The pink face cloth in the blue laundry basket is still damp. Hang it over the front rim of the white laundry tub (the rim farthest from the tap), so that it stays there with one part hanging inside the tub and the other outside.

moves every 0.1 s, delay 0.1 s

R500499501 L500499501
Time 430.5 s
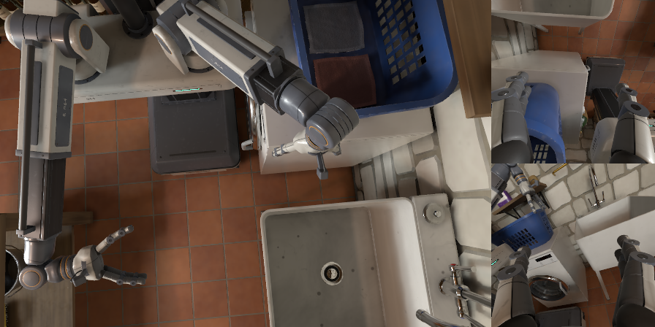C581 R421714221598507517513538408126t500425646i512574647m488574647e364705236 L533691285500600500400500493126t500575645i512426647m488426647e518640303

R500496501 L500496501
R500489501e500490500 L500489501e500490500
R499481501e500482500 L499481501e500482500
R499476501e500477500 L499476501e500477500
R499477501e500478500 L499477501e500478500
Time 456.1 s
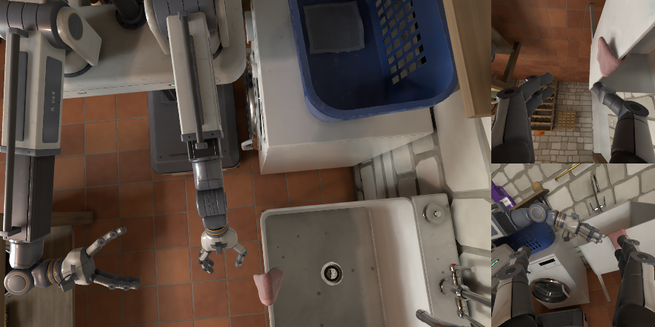C581 R421702221598507517513538408126t500425646i512574647m488574647e364693236 L479729212505571430600500508061t500539646i512462647m488462647e474681280

hold
hold
hold
hold
hold
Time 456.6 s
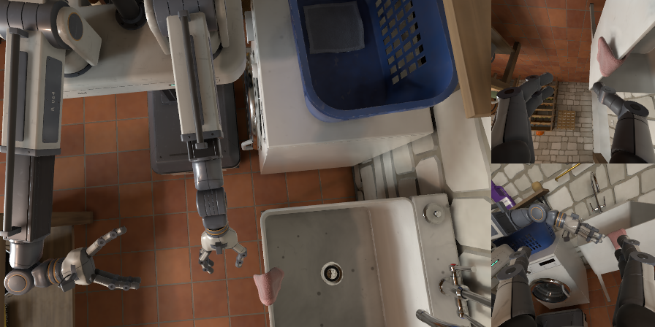C581 R421702221598507517513538408126t500425646i512574647m488574647e364693236 L479729212505571430600500508061t500539646i512462647m488462647e474681280

done
